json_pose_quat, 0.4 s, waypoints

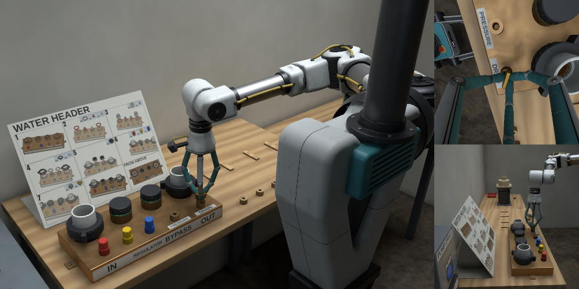R 521 -131 85, -1 0 -100, 76 -66 0, 6, tips 0 -9 199, 10 6 198, -3 8 199. Base. Camera -284 510 787, 67 -58 -47, -65 -76 1
{"arm": {"position": [0.521, -0.131, 0.085], "rotation": [0.000, -0.910, -0.415, 0.003], "gripper": 0.006, "thumb": [0.000, -0.009, 0.199], "index": [0.010, 0.006, 0.198], "middle": [-0.003, 0.008, 0.199]}, "base": [0.000, 0.000, 0.000]}

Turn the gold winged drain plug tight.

{"arm": {"position": [0.520, -0.130, 0.086], "rotation": [0.001, -0.922, -0.388, 0.003], "gripper": 0.000, "thumb": [0.000, 0.001, 0.195], "index": [0.008, 0.002, 0.197], "middle": [0.000, -0.004, 0.196]}}
